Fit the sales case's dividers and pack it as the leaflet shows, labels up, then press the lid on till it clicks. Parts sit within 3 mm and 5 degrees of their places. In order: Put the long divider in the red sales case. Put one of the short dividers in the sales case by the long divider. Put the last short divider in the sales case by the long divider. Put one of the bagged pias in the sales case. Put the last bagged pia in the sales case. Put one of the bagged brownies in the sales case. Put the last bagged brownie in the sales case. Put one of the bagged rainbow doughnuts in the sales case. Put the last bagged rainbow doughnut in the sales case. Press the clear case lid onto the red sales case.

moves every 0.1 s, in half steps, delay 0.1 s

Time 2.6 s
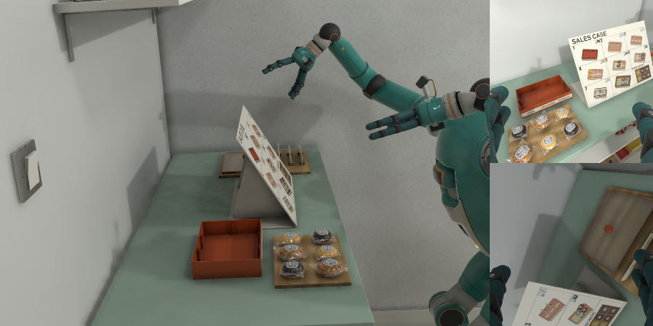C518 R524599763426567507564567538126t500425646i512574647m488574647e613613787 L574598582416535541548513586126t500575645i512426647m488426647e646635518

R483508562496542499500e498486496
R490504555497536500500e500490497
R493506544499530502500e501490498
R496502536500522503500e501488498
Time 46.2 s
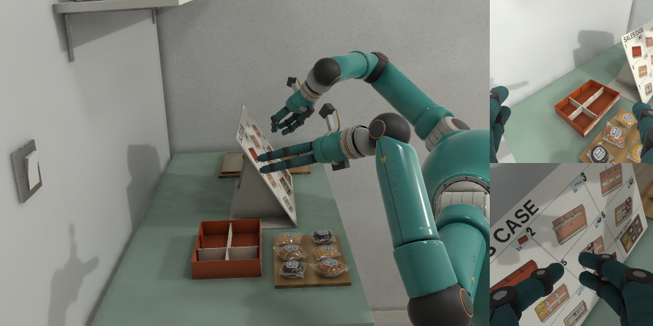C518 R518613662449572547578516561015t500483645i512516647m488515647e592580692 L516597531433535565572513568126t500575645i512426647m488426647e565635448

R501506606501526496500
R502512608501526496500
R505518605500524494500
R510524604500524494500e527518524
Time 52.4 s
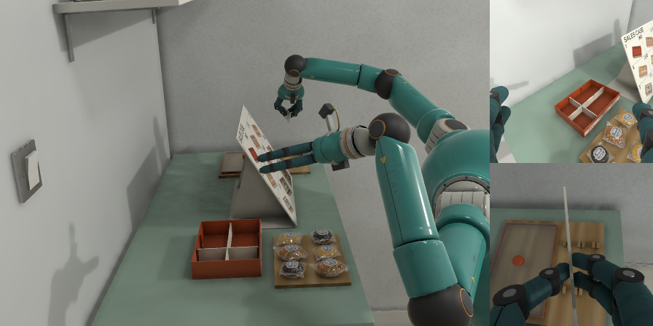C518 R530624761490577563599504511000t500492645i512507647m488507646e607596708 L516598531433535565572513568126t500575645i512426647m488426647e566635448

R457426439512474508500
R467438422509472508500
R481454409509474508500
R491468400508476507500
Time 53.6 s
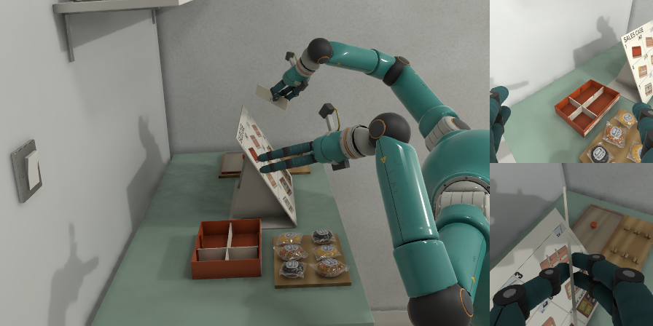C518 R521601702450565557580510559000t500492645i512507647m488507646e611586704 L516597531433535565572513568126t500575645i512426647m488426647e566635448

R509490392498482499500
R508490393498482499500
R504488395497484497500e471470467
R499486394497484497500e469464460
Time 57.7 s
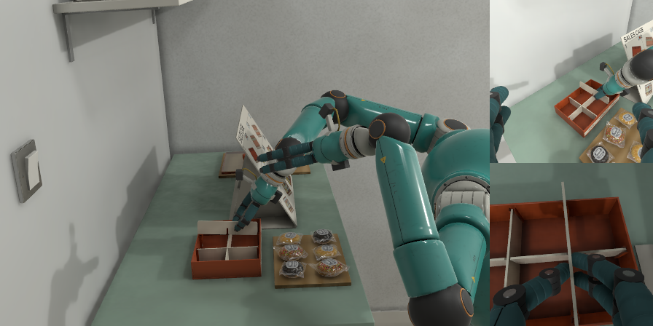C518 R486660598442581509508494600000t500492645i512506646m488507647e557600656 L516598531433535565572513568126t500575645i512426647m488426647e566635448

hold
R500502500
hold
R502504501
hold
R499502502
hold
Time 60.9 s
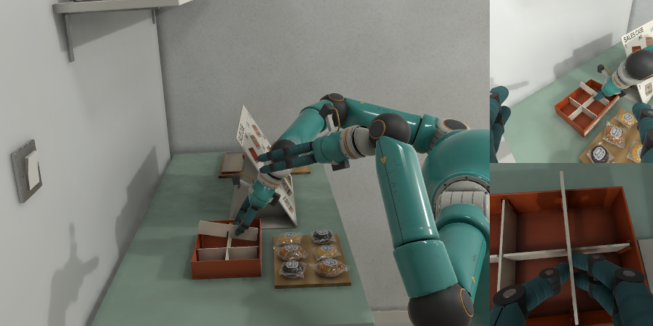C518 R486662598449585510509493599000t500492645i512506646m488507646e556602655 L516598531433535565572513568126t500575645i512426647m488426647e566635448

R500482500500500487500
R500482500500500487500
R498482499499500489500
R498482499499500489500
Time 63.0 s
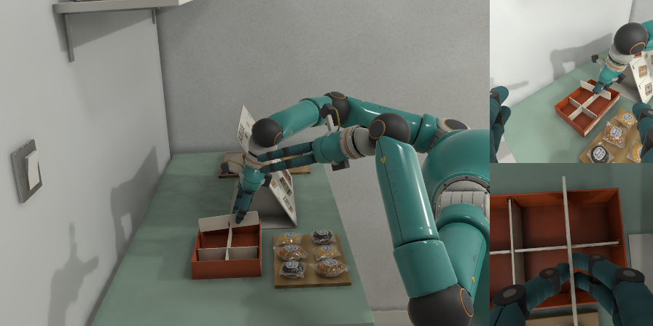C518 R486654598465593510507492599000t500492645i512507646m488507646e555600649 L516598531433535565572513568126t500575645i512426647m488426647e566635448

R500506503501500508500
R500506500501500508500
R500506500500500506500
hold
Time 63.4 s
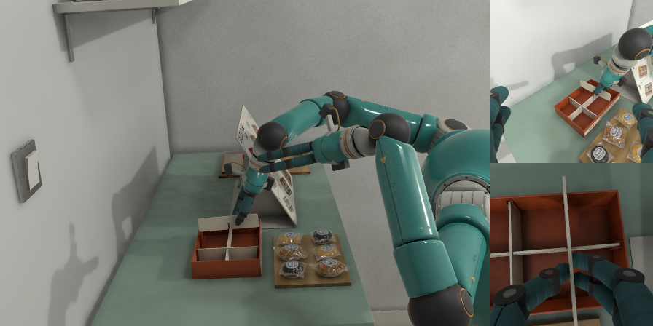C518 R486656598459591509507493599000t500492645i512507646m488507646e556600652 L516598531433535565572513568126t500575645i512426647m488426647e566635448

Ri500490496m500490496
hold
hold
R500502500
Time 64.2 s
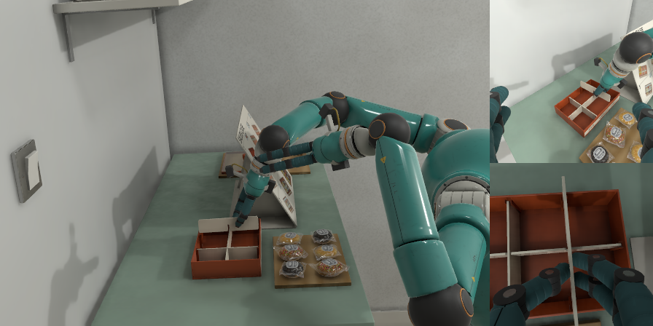C518 R486657598458590510508492599000t500492645i512507647m488507646e555600652 L516598531433535565572513568126t500575645i512426647m488426647e566635448

R500510500
R500512500
R500512500
R500512500
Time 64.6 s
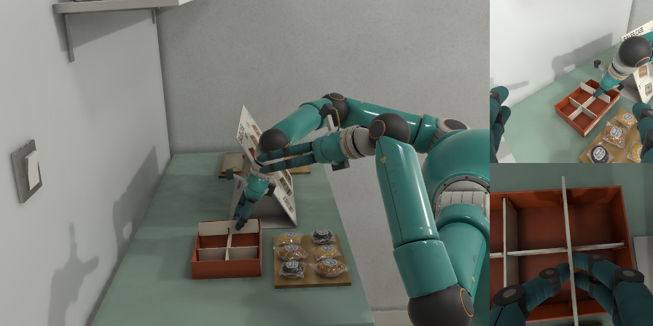C518 R486659598458590510508492599000t500492645i512507647m488507646e555601652 L516598531433535565572513568126t500575645i512426647m488426647e566635448

R500510500
R500510500
R500510500
R500510500
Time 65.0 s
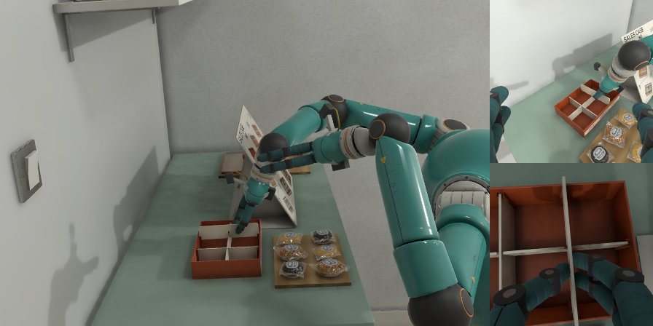C518 R486662598458590510508492599000t500492645i512507647m488507646e555603652 L516598531433535565572513568126t500575645i512426647m488426647e566635448

R500510500
R500512500
R500512500i500489495
R500512500
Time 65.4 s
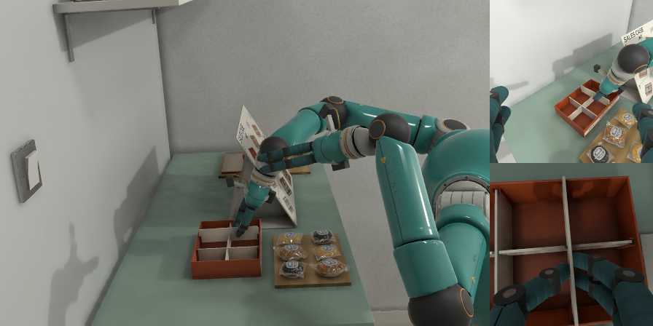C518 R486664598458590510508492599000t500492645i512507647m488507646e555604652 L516598531433535565572513568126t500575645i512426647m488426647e566635448

R500512500
R500512500
R499510502
R499510502
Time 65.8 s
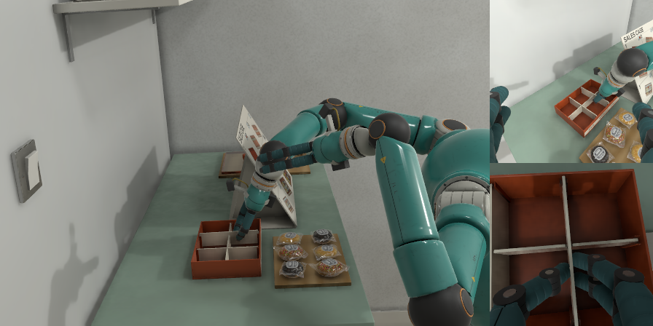C518 R486667598458590510508492599000t500492645i512507647m488507646e554605652 L516598531433535565572513568126t500575645i512426647m488426647e566635448

R500510500
R500512500
R500512500
R500500500
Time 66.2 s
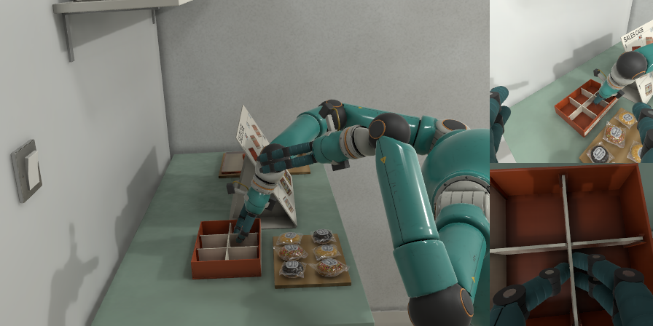C518 R486668598458590510508492599000t500492645i512507647m488507646e554606652 L516598531433535565572513568126t500575645i512426647m488426647e566635448

hold
hold
hold
hold
hold
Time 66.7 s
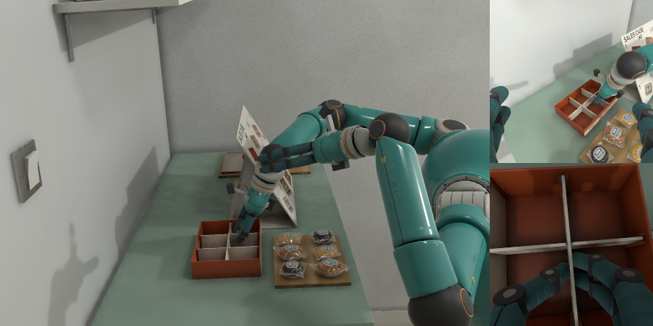C518 R486668598458590510508492599000t500492645i512507647m488507647e554606652 L516598531433535565572513568126t500575645i512426647m488426647e566635448

Rt500511495i500490496m500491497
Rt500505498i500495498m500496498
R500500500t500499500i500501500m500501500
Rt500498500i500502500m500502500
Rt500497500i500503500m500503500
Rt500496500i500504500m500504500
Rt500494500i500507500m500506500
hold
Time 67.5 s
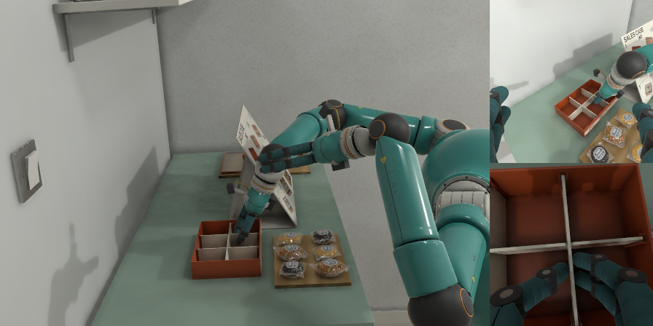C518 R486668598458590510507492599004t500489645i512510647m488510647e554606652 L516598531433535565572513568126t500575645i512426647m488426647e566635448

hold
hold
hold
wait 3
R500486500
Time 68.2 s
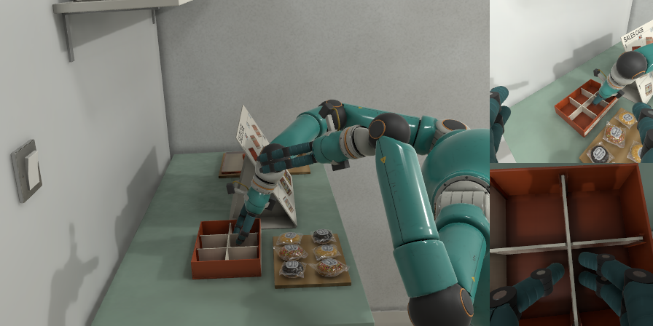C518 R486668598458590510507492599015t500484645i512516647m488515647e554606652 L516598531433535565572513568126t500575645i512426647m488426647e566635448

R500472500
R500456500
R500442500
R504424501
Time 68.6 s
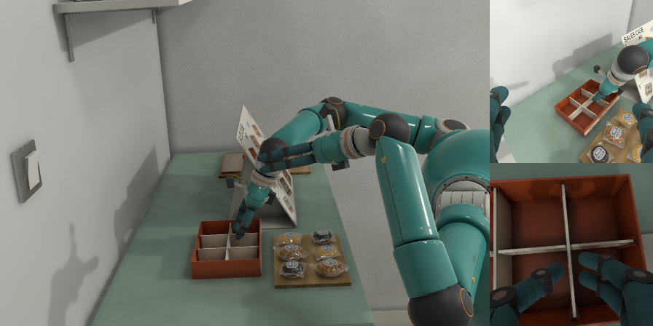C518 R486663598458590510507492599015t500484645i512516647m488515647e555603652 L516598531433535565572513568126t500575645i512426647m488426647e566635448

R512416505
R538422514500502503500
R565434522500504506500
R584448528499506507500
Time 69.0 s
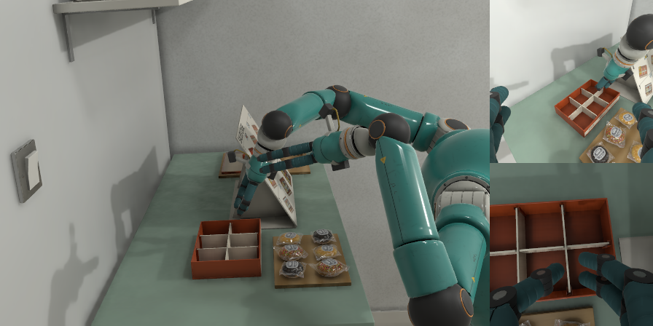C518 R490646599457590510508492599015t500484645i512516647m488515647e558595654 L516598531433535565572513568126t500575645i512426647m488426647e566635448

R594456531498508509500
R596462535501508508500
R594462539501508508500e551460554
R591462544501508508500e555462556
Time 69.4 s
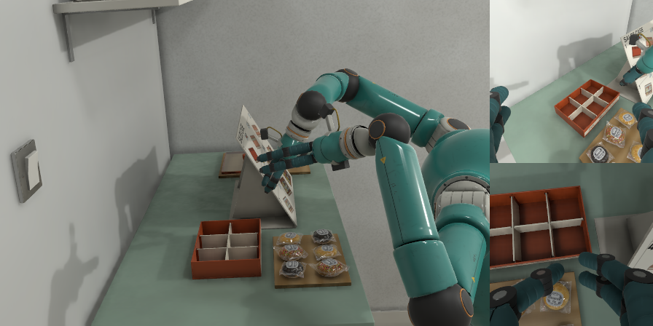C518 R509636606452587512513494599015t500484645i512516647m488515647e567586667 L516598531433535565572513568126t500575645i512426647m488426647e566636448

R590462549499508510500e559468557
R585462558499510510500
R579466565499510510500
R565468577501510511500
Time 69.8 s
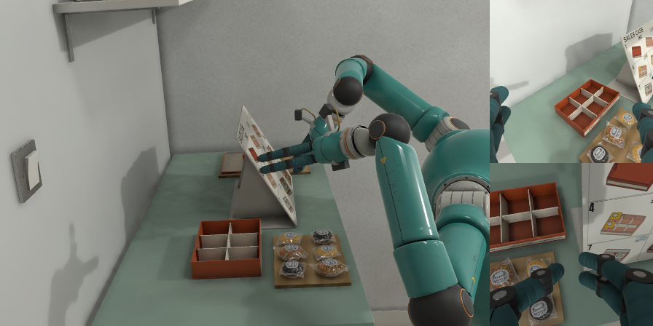C518 R528627616445582514520496598015t500484645i512516647m488515647e580579680 L516598531433535565572513568126t500575645i512426647m488426647e566636448

R550472588502512513500
R533476597501512514500e585514570
R517482599501512514500e587522567
R504488590501512511500
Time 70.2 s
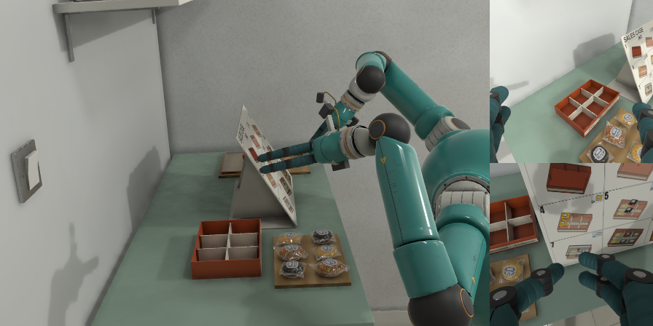C518 R539620635438576519528498596015t500484645i512516647m488515647e597580695 L516598531433535565572513568126t500575645i512426647m488426647e566635448

R496494578501510508500
R494496556502506507500
R496498536500504506500
R497498516500502503500
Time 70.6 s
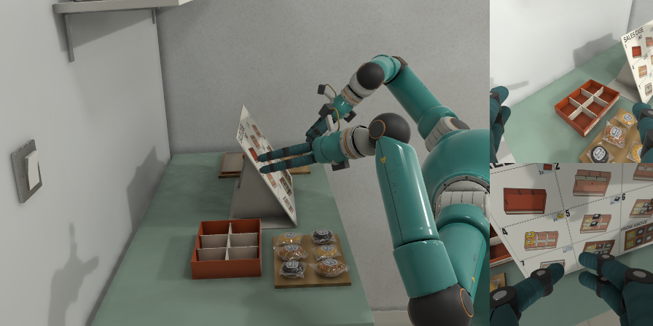C518 R539619652434572524534500594015t500484645i512516647m488515647e610586704 L516598531433535565572513568126t500575645i512426647m488426647e566635448

hold
hold
R500500500
L500498500
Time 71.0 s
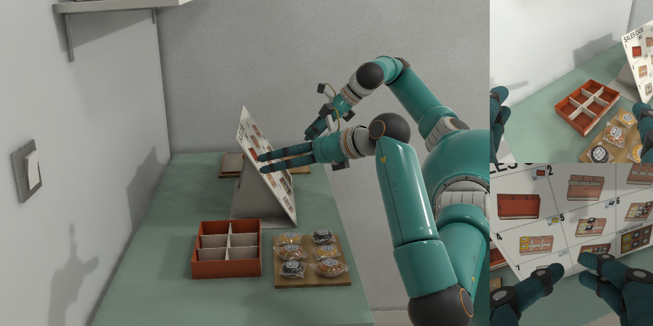C518 R539618654434571524535500594015t500484645i512516647m488515647e612587705 L516598531433535565572513568126t500575645i512426647m488426647e566635448

L493492499503500503500
L484484497506498508500
L470470495512498513500
L459456496517498517500
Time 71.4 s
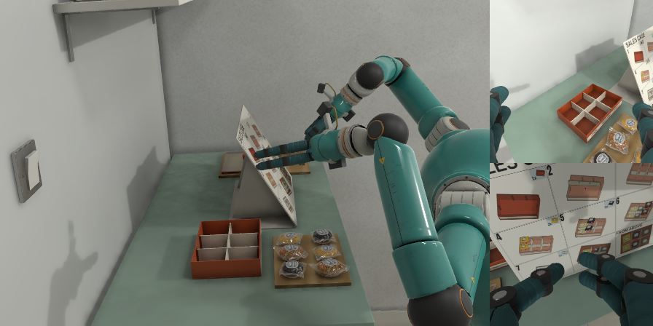C518 R539618654434571524535500594015t500484645i512516647m488515647e612587705 L514595531431531565571514569126t500575645i512426647m488426647e565636448

L447444494520496523500
L438438492523494528500
L437436490524494531500
L440436487521494531500
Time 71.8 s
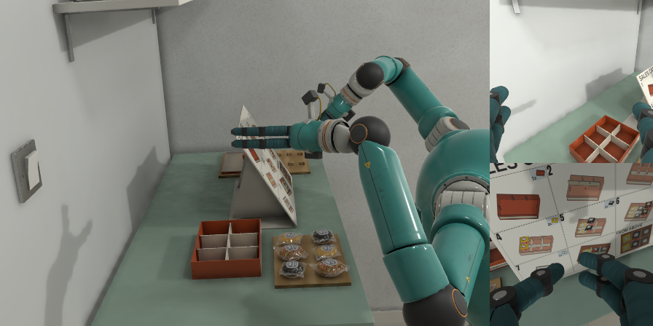C518 R539618654434571524535500594015t500484645i512516647m488515647e612587705 L502582530425508566567515573126t500575645i512426647m488426647e564637449

L441436489521494531500
L444438489519492533500
L445440490518490534500
L448442492515490534500
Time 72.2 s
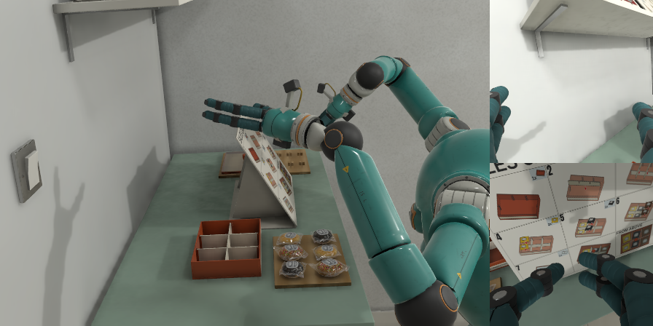C518 R539618654434571524535500594015t500484645i512516647m488515647e612587705 L489568527424481562559519579126t500575645i512426647m488426647e561636451

L453446496511492536500
L457448500510492538500
L464452506507490538500
L470454514506490536500
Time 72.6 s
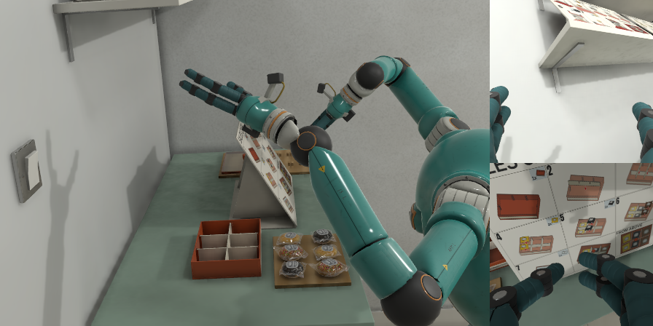C518 R539618654434571524535500594015t500484645i512516647m488515647e612587705 L479556527429456555547527584126t500575645i512426647m488426647e556634454

L475458520503490537500
L479460527500492537500
L487464534497492537500
L493468542494492537500
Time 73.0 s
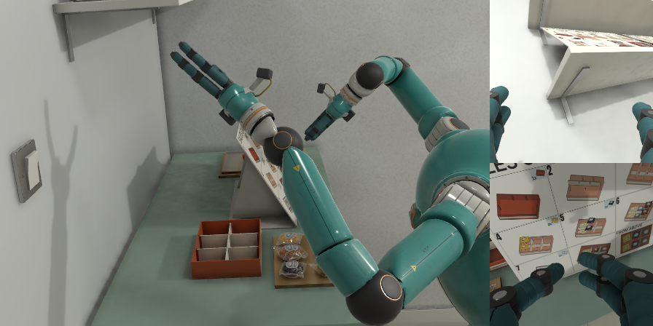C518 R539618654434571524535500594015t500484645i512516647m488515647e612587705 L474546532440438550533538587126t500575645i512426647m488426647e543637463

L498472548493494536500
L502474552493494536500
L508478558490494536500
L513484561488494535500
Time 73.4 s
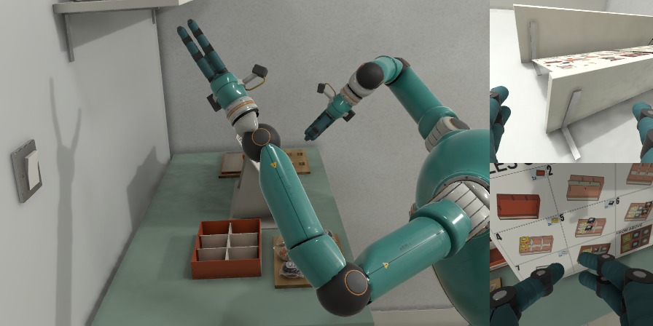C518 R539618654434571524535500594015t500484645i512516647m488515647e612587705 L474540543456426551516549585126t500575645i512426647m488426647e533640475

L516488564488496535500
L519490567486498535500
L521494568484498534500
L525498569484498534500
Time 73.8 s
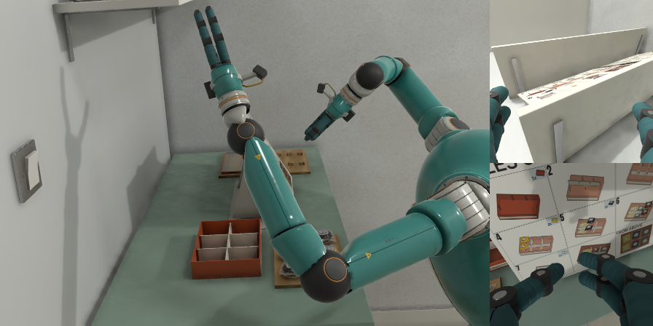C518 R539618654434571524535500594015t500484645i512516647m488515647e612587705 L479537557475422558499560580126t500575645i512426647m488426647e526638485

L526504570483498532500
L528506572483498532500
L526506565484500528500
L522506554486500525500
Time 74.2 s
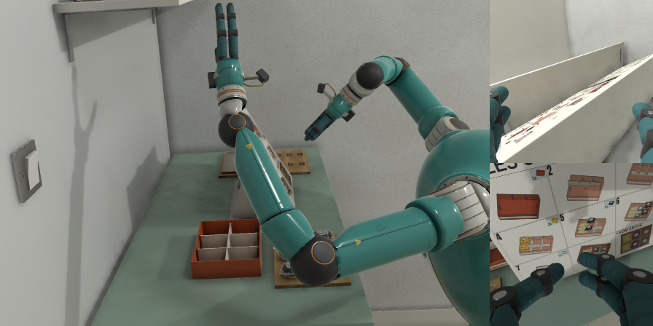C518 R539618654434571524535500594015t500484645i512516647m488515647e612587705 L485538573493426567483567572126t500575645i512426647m488426647e523634491

L517504538490500518500
L510504525494500510500
L504502511
L503500503499500502500
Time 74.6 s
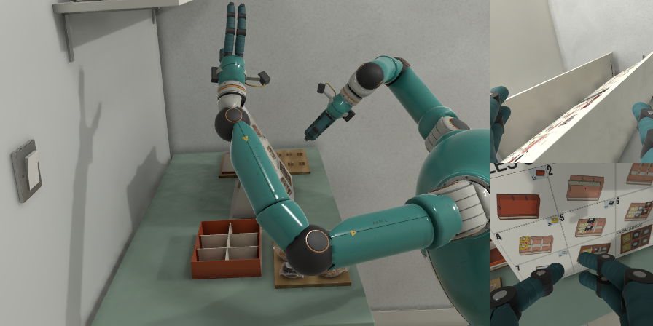C518 R539618654434571524535500594015t500484645i512516647m488515647e612587705 L488539580501430572475569568126t500575645i512426647m488426647e521630495

L500500500
hold
L500500500
L506502502498498506500
L516506509493494518500
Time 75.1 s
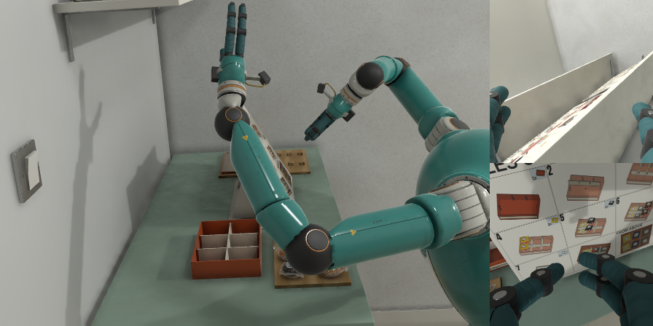C518 R539618654434571524535500594015t500484645i512516647m488515647e612587705 L489539581502431572474569567126t500575645i512426647m488426647e521630495

L531512519487488534500
L543522529480482551500
L554538536472478566500
L558560540466478582500
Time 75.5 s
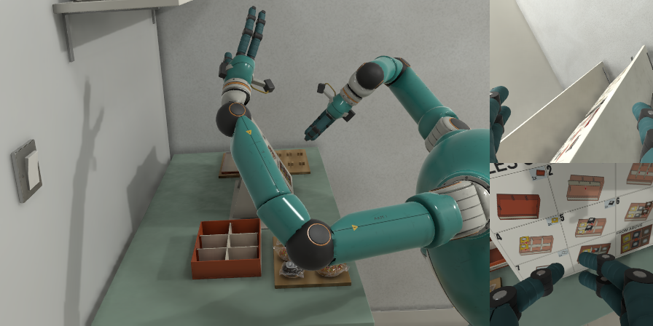C518 R539618654434571524535500594015t500484645i512516647m488515647e612587705 L496543586513442580447565555126t500575645i512426647m488426647e521627493

L553584540457478595500
L536610531451480606500
L519630514444484610500
L496646489437490612500e525454468
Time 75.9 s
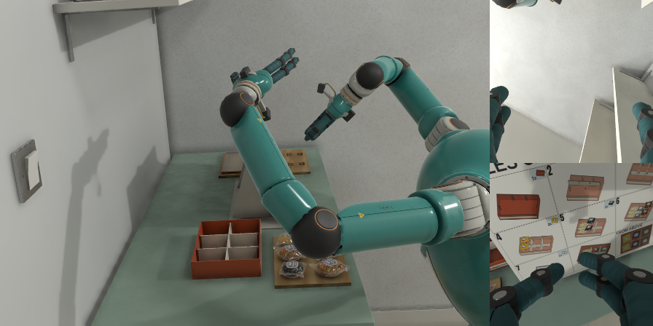C518 R539618654434571524535500594015t500484645i512516647m488515647e612587705 L507565593527487595407522529126t500575645i512426647m488426647e524619489

L473650458430496609500e527446468
L452646424425502599500e529456467
L438634394419506588500e529462470
L435614370418508574500e530462471
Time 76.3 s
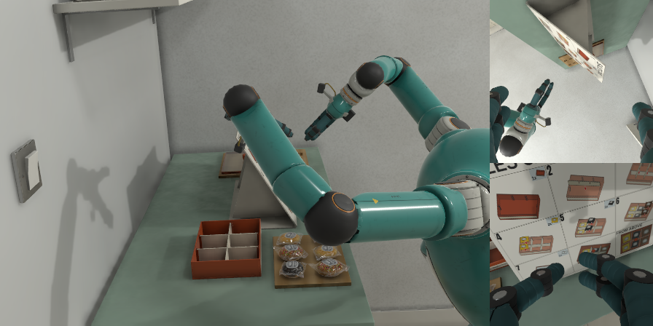C518 R539618654433571524535500594015t500484645i512516647m488515647e612587705 L499598581510552585413463533126t500575645i512426647m488426647e529610482

L438592351416510560500e531466474
L448564346422510544500e528472477
L461544353429508531500e525478480
L475528367439506521500
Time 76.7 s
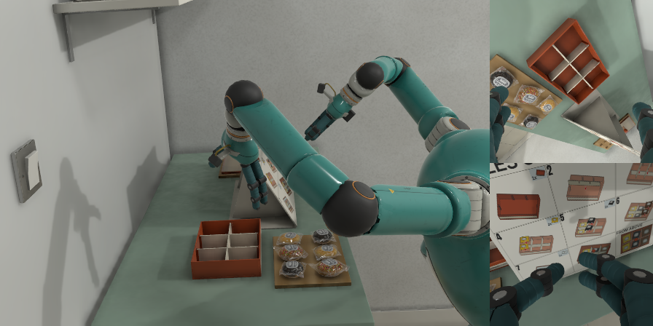C518 R539618654434571524535500594015t500484645i512516647m488515647e612587705 L486617548486590542434460564126t500575645i512426647m488426647e536603476

L485516392451504513500
L493508420464500506500
L498504453477500502500
L499502480
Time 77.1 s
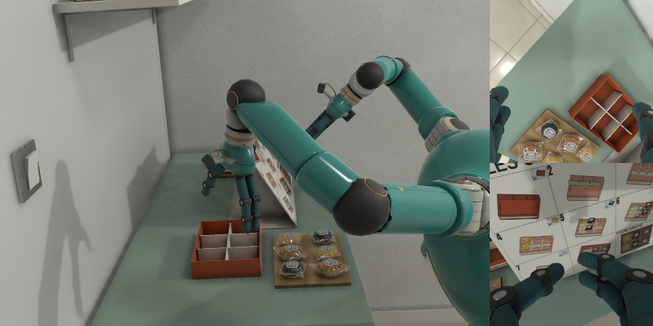C518 R539618654434571524535500594015t500484645i512516647m488515647e612587705 L483620526479597512439478576126t500575645i512426647m488426647e540601472

L500500497497500500500
L500500500
hold
Lt500498500i500502500m500502500
L505504507500498500500t500490500i500510500m500510500
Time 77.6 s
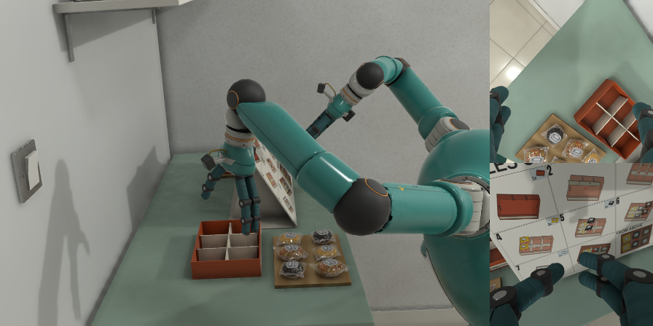C518 R539618654434571524535500594015t500484645i512516647m488515647e612587705 L483620524479597509439479576126t500575645i512426647m488426647e540601472

L514510515498494499500t500488500i500512500m500512500
L529518528498486496500t500489500i500511500m500511500
L543526539500480494500t500492500i500511500m500511500
L555536553499474492500t500494500i500511500m500511500e495498506
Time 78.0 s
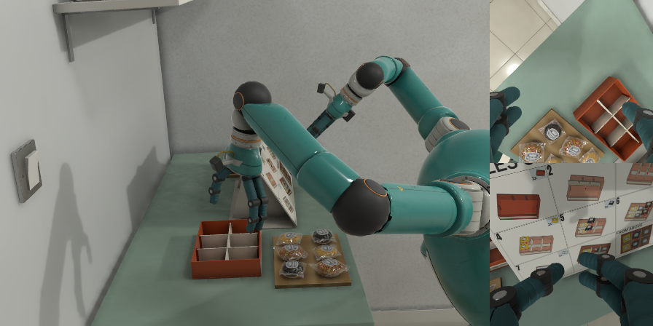C518 R539618654434571524535500594015t500484645i512516647m488515647e612587705 L487623529480598507433481572106t500562646i512439647m488439647e540601472

L566542562499470492500t500494500i500511500m500511500e488498514
L569544567499468492500t500494500i500511500m500511500e482498521
L570546569499466489500t500493500i500511500m500511500e476500527
L572546567500466487500t500493500i500510500m500510500
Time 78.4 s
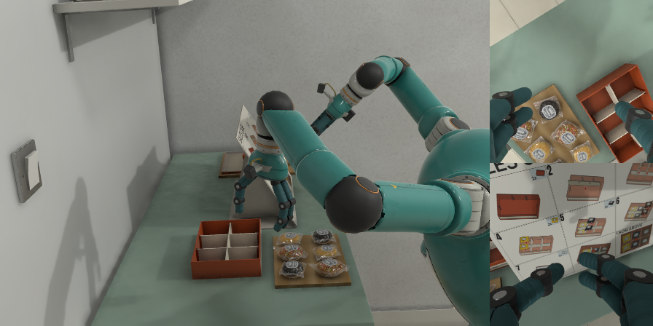C518 R539618654434571524535500594015t500484645i512516647m488515647e612587705 L502632542484599502418485555086t500555646i512452647m488452647e537601475

L570546566502466489500t500492500i500504500m500504500
L570546566501466490500t500491500i500504500m500504500
L570546569501466490500t500491500
L569544567504466490500t500498499i500505499m500505499
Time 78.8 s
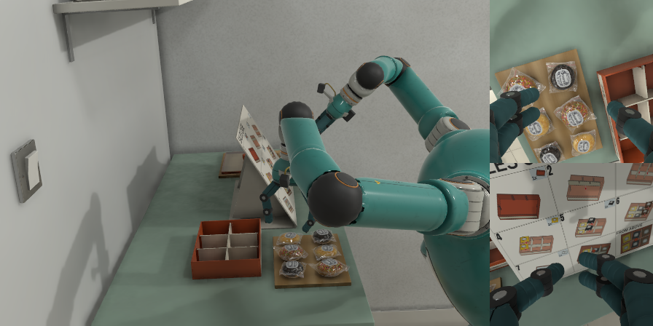C518 R539618654434571524535500594015t500484645i512516647m488515647e612587705 L517642556491600499406492533070t500546646i512459647m488459647e531601483

L570546566504466490500t500503500i500501500m500501500
L565542559502468491500t500499500i500501500m500501500e474500554
L555536553502474491500t500486498i500508499m500508499
L540526540502480494500t500496500i500499500m500499500
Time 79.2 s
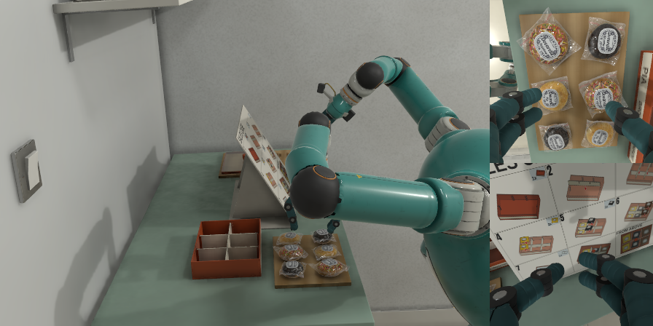C518 R539618654434571524535500594015t500484645i512516647m488515647e612587705 L532651570497600499400497509066t500544646i512461647m488461647e524602496

L526518525501486496500t500499500i500498500m500498500
L515508513
L506504505501498498500
hold
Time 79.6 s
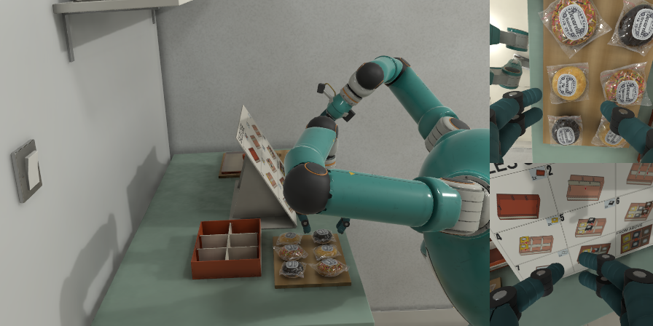C518 R539618654434571524535500594015t500484645i512516647m488515647e612587705 L537655575500600499400500501062t500540646i512461647m488461647e522603502

L498500499
hold
hold
L501512496
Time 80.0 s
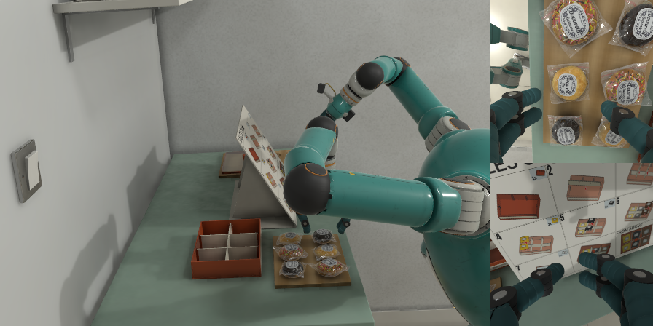C518 R539618654434571524535500594015t500484645i512516647m488515647e612587705 L537655575500600500400500501063t500540646i512461647m488461647e522603502

L504526493500502500500
L505540488
L505548488500502500500
L504546493
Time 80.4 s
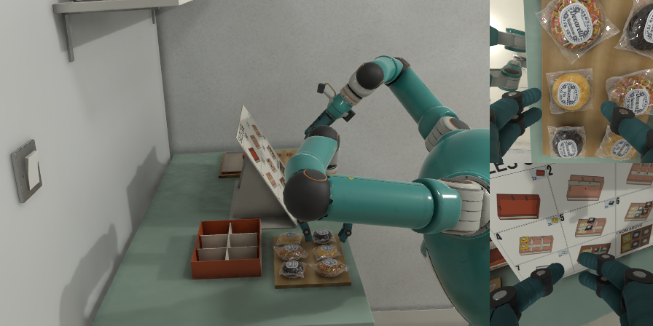C518 R539618654434571524535500594015t500484645i512516647m488515647e612587705 L538661573500600500400500502063t500540646i512461647m488461647e522605501

L501534498
L500516500
L500506500
hold
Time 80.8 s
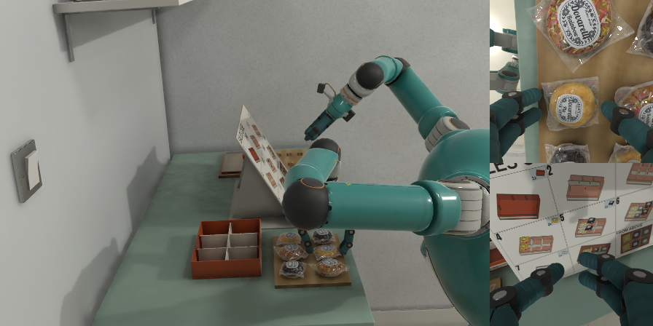C518 R539618654434571524535500594015t500484645i512516647m488515647e612587705 L538667572500600500400500502063t500540646i512461647m488461647e521609500

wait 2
L500502500
L500504500501502498500
L500506500
L500506500
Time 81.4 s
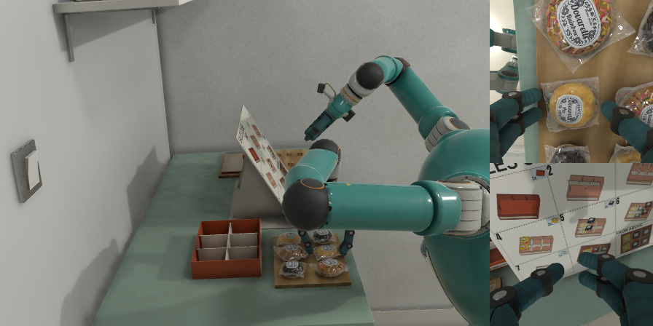C518 R539618654434571524535500594015t500484645i512516647m488515647e612587705 L538668572500600500400500503063t500540646i512461647m488461647e521610500

L500508500
L500508500
L500508500
L501506498
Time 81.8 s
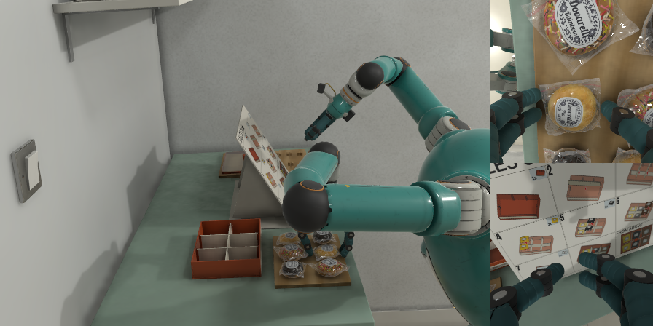C518 R539618654434571524535500594015t500484645i512516647m488515647e612587705 L538669572501600500400501503063t500540646i512461647m488461647e521611500

L500500500
L500500500
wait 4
Lt500499500i500501500m500501500
L498500499t500497500i500502500m500502500
L497500500
L497500500i500502500m500502500
